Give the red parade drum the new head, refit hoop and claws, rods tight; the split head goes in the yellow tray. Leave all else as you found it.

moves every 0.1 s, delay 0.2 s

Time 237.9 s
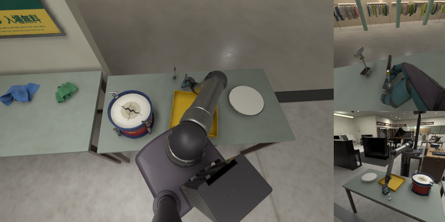C564 R538754436444579526544501590050t515514624i523579625m507579625r490541561l478540555e558639352 E467563

Rr500500502l500500502
R503494498r500500502
R507488495l501500502
R516476492r500500501
R524465488
R531455485
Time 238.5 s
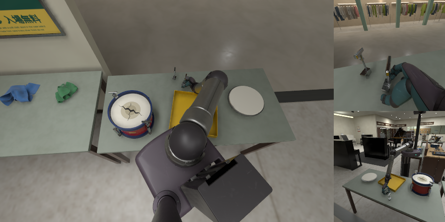C564 R539752435444579526544501590050t515514624i523579625m507579625r490541565l479539559e560636351 E467563

R533449483t500504500i500497500m500497500l500499500
R521444483499498499500t500505500i500495500m500495500
R502441485499496498500t500505500i500495500m500495500
R477445485498493496500t500504500i500495500m500495500
R457454482497490495500t500504500i500495500m500495500
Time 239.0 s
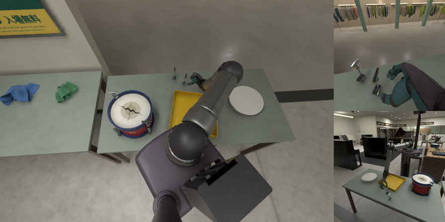C564 R550734430445579526543501590043t515518624i523576625m507576625r490540566l479539559e568614349 E467563

R442465479497488493500t500504500
R434474477497486492500t500504500
R431479476497485491500t500502500
R430482475498485491500
R430482475498485490500
